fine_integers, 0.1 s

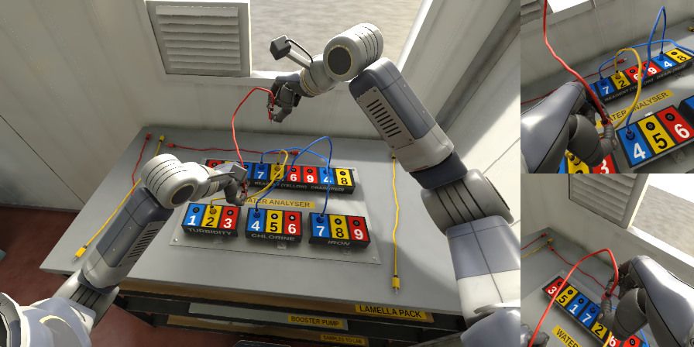R 592 26 1071, -7 39 -92, 96 27 4, 2, tips 17 34 107, 19 58 109, 6 45 63, -10 43 56, -22 42 51. L 461 78 924, 3 -38 -93, -100 4 -5, 2, tips 18 -34 107, 18 -57 109, 6 -45 62, -10 -43 56, -22 -42 51. Base. Camera 113 8 1386, 68 6 -73, 9 -100 0
59173,2644,107092,-16904,-22554,-3914,169,1711,3444,10667,1872,5754,10870,641,4471,6251,-1002,4299,5558,-2185,4163,5065,46133,7836,92353,19744,-20720,4360,197,1843,-3421,10704,1823,-5718,10920,637,-4520,6224,-1002,-4262,5593,-2191,-4198,5098,0,0,0

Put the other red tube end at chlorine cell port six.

61690,-1524,104728,-17571,-22106,-4023,0,2007,5849,9016,2468,3155,8478,642,4473,6243,-1015,4327,5542,-2146,4163,5062,46078,3282,93605,19203,-21044,4356,20,2194,-6117,8692,2493,-3065,8714,641,-4445,6300,-1050,-4213,5640,-2155,-4197,5096,-4,-16,-2
